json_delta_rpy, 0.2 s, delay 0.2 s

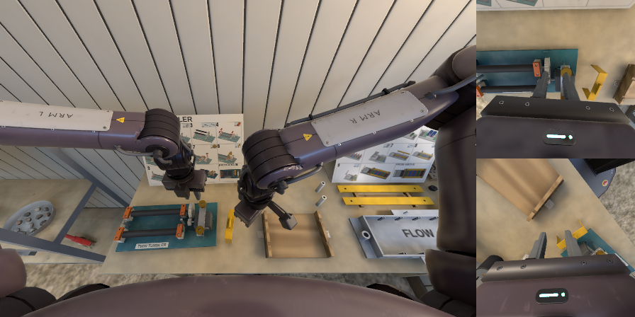R 305 -42 152, 0 0 -100, -74 67 0, 34. L 377 152 139, 0 0 -100, -6 -100 0, 26. Base. Head 0 50. Camera 133 2 625, 64 0 -77, 0 -100 0

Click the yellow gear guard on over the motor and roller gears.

{"right": {"position": {"x": 7.3, "y": -47.4, "z": 0.2}}, "left": {"position": {"x": -20.4, "y": -37.1, "z": -7.7}, "rotation": {"roll": -0.4, "pitch": 0.0, "yaw": -0.8}}}
